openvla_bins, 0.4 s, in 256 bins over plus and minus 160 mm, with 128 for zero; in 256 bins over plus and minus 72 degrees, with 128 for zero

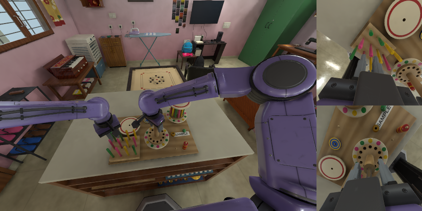R -10 111 562, 12 61 79, 75 47 -47, 48. L -224 157 537, 1 71 70, 80 -43 42, 20. Base. Camera 660, 0 -71 -70

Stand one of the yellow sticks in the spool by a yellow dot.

127 105 104 128 128 128 129 128 128 128 128 128 128 53 128 128 128
